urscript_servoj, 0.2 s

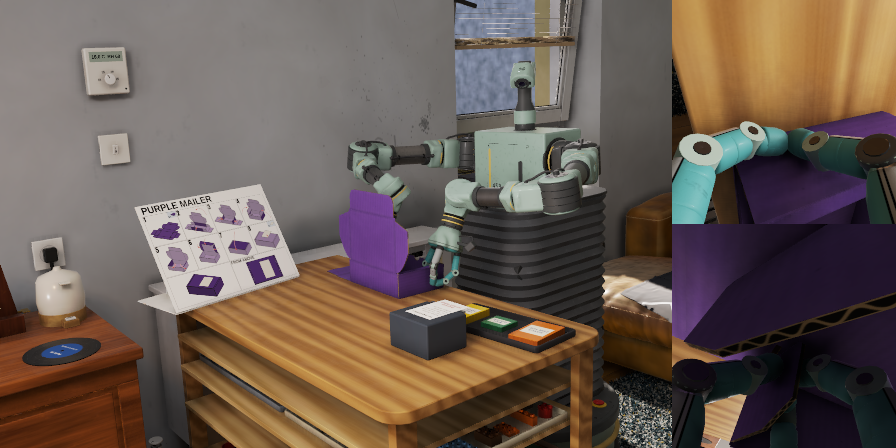R joints 94 26 -107 104 -142 87 157, 575 -108 768, 44 -5 -90, 12 99 1, 2, tips 0 -9 142, 4 7 142, -9 5 143. L joints 85 32 -95 117 -151 98 86, 519 108 767, 41 -3 -91, 81 48 35, 5, tips 0 11 142, 8 -1 141, -12 -6 143. Torso joints 211. Base. Camera 1780 1462 1312, -56 -80 -20, -81 58 -6
servoj([1.6472, 0.4523, -1.8750, 1.8132, -2.4867, 1.5101, 2.7439]) # right
rq_move(251) # right
set_thumb([0.000, -0.009, 0.142]) # right
set_index([0.004, 0.007, 0.142]) # right
set_middle([-0.009, 0.005, 0.143]) # right
servoj([1.4863, 0.5659, -1.6555, 2.0346, -2.6408, 1.7146, 1.4975]) # left
rq_move(246) # left
set_thumb([0.000, 0.011, 0.142]) # left
set_index([0.008, -0.001, 0.141]) # left
set_middle([-0.012, -0.006, 0.143]) # left
set_torso([0.211])
set_base([0.000, 0.000, 0.0000])

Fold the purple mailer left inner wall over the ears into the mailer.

servoj([1.6531, 0.4550, -1.8696, 1.8130, -2.4771, 1.5124, 2.7361]) # right
rq_move(250) # right
set_thumb([0.000, -0.011, 0.142]) # right
set_index([0.003, 0.007, 0.141]) # right
set_middle([-0.010, 0.004, 0.143]) # right
servoj([1.4876, 0.5648, -1.6560, 2.0377, -2.6424, 1.7179, 1.5013]) # left
rq_move(229) # left
set_thumb([-0.001, -0.007, 0.130]) # left
set_index([-0.010, -0.009, 0.133]) # left
set_middle([0.016, 0.019, 0.112]) # left
set_base([0.000, 0.000, -0.0003])
